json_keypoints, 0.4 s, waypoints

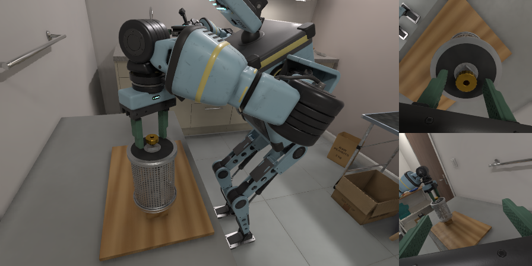R 372 -272 422, 65 76 -7, 75 -65 -9, 110. L 543 348 268, 0 0 -100, 86 51 0, 55. Base. Camera 569 761 533, -28 -81 -52, -95 29 7
{"right": {"points": [294.9, -362.7, 430.8, 323.5, -229.3, 428.2, 421.5, -313.9, 416.3]}, "left": {"points": [542.2, 347.9, 387.9, 574.9, 367.2, 268.1, 510.5, 329.2, 267.7]}, "base": [0.0, 0.0, 0.000]}

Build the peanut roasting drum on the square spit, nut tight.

{"right": {"points": [294.7, -362.9, 431.0, 323.3, -229.5, 428.4, 421.3, -314.1, 416.5]}, "left": {"points": [542.3, 350.3, 388.7, 557.5, 358.3, 268.6, 526.7, 340.0, 268.8]}, "base": [0.0, -0.1, 0.000]}
